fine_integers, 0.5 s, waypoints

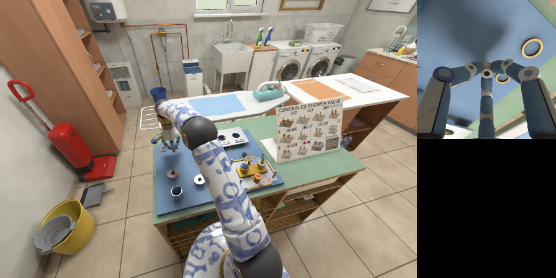R 630 170 72, 0 -1 -100, 100 7 0, 13, tips 0 -14 147, 14 7 146, -12 7 146. Base. Camera 20 130 685, 71 -18 -68, -25 -97 0
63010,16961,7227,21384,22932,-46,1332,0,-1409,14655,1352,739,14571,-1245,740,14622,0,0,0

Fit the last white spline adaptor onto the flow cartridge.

57562,6369,9401,23718,20584,-142,0,0,-909,14355,761,423,14307,-745,340,14322,13,-1,1
